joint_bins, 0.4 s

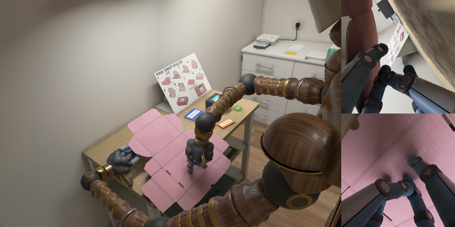R joints 23 75 -95 122 63 -95 98, 531 43 826, 21 0 -98, 98 1 21, 0, tips 0 23 161, 33 3 190, -1 25 186, -33 3 190. L joints 38 48 -50 57 116 -86 -75, 800 160 864, 3 -99 -13, -22 12 -97, 0, tips 0 -27 161, 32 -6 189, -1 -35 190, -32 -4 189. Torso joints 230. Base. Camera -8 702 1683, 60 -59 -54, -74 -67 -10

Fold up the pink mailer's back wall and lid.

126 125 142 93 164 128 96 0 128 128 128 128 130 129 128 126 128 128 128 128 117 137 133 106 131 125 119 0 128 128 128 128 128 128 128 130 128 128 128 128 128 128 128 128
